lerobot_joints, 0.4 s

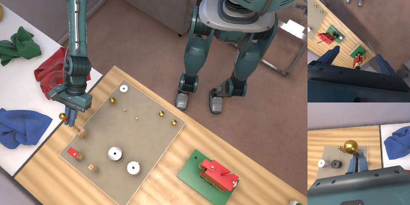R joints 56 86 -82 91 50 -27 -129, 495 -578 954, 67 -21 -71, -30 -95 0, 7. L joints 138 24 -125 65 -47 99 -150, 513 205 1315, 0 0 -100, 0 100 0, 110. Torso joints 478. Base. Camera 685 -266 1767, -34 -4 -94, -10 99 0
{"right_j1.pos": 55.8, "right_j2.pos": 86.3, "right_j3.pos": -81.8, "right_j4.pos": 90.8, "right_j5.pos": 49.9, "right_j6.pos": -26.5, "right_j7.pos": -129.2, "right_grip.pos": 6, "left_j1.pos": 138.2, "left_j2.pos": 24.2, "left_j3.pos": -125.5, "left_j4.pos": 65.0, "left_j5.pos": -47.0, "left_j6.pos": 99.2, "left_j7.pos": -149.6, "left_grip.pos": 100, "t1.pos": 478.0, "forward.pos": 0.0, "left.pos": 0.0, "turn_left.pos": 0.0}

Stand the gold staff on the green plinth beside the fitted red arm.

{"right_j1.pos": 54.2, "right_j2.pos": 86.2, "right_j3.pos": -80.6, "right_j4.pos": 102.2, "right_j5.pos": 36.6, "right_j6.pos": -33.9, "right_j7.pos": -114.7, "right_grip.pos": 0, "left_j1.pos": 138.2, "left_j2.pos": 24.2, "left_j3.pos": -125.5, "left_j4.pos": 65.0, "left_j5.pos": -47.0, "left_j6.pos": 99.2, "left_j7.pos": -149.6, "left_grip.pos": 100, "t1.pos": 478.0, "forward.pos": 0.0, "left.pos": 0.1, "turn_left.pos": 0.0}
